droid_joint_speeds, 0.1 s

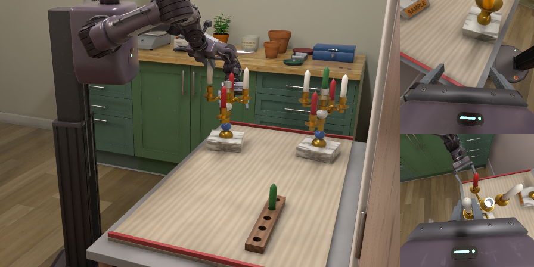R joints 115 23 -102 120 -38 -6 -56, 405 146 350, 26 66 -71, 93 -37 0, 20. L joints 80 65 -110 66 -49 50 -162, 503 381 107, 10 -68 -72, -99 -14 -1, 110. Torso joints 757. Base. Camera 536 -1679 729, -8 94 -34, 100 9 1

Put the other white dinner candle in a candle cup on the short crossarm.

[0.00, 0.03, 0.00, 0.03, 0.00, 0.00, 0.00, 0.89, 0.00, 0.00, 0.00, 0.00, 0.00, 0.00, 0.00, 0.00, 0.000, 0.000, 0.000, 0.00]
